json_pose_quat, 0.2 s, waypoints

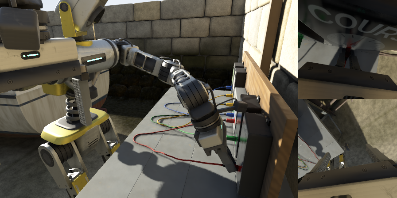R 381 -370 292, 0 0 -100, -21 -98 0, 110. L 598 -57 83, 50 7 -86, 15 -99 0, 14. Base. Camera 619 -491 422, -47 80 -36, 87 49 -4
{"right": {"position": [0.381, -0.370, 0.292], "rotation": [0.001, 0.994, -0.105, 0.000], "gripper": 0.110}, "left": {"position": [0.598, -0.057, 0.083], "rotation": [0.018, -0.963, -0.073, -0.259], "gripper": 0.014}, "base": [0.000, 0.000, 0.000]}

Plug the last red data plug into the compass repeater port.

{"right": {"position": [0.381, -0.370, 0.293]}, "left": {"position": [0.597, -0.057, 0.083], "gripper": 0.030}}
